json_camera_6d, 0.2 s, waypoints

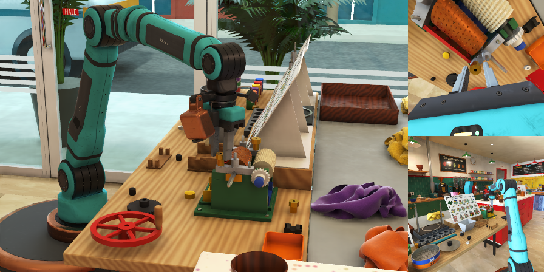R 41 41 1474, -1 95 30, 69 23 -69, 32. Base. Camera 1414, 1 -96 -30
{"arm": {"position": [0.041, 0.041, 1.474], "rotation": [0.728, -0.198, 0.657, 0.686, 0.228, -0.691], "gripper": 0.032}, "base": [0.000, 0.000, 0.000]}

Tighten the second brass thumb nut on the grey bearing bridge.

{"arm": {"position": [0.041, 0.040, 1.475], "rotation": [-0.075, -0.300, 0.951, 0.997, -0.016, 0.074], "gripper": 0.032}, "base": [0.000, 0.000, -0.001]}
